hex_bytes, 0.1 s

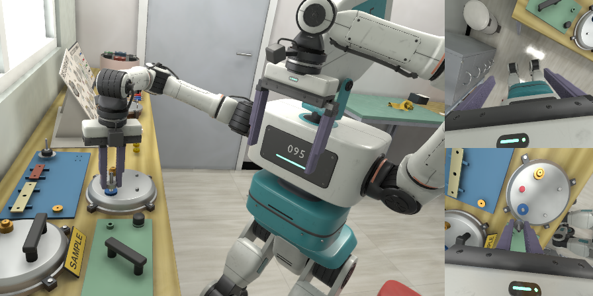R -213 466 703, 0 100 -1, 88 1 48, 25. L 160 257 578, 0 100 0, -74 0 67, 128. Base. Camera 1360, 7 42 91, 99 -16 0

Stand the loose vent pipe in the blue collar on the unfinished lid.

87A8288298037F979DD4F800800800800800800000800800800
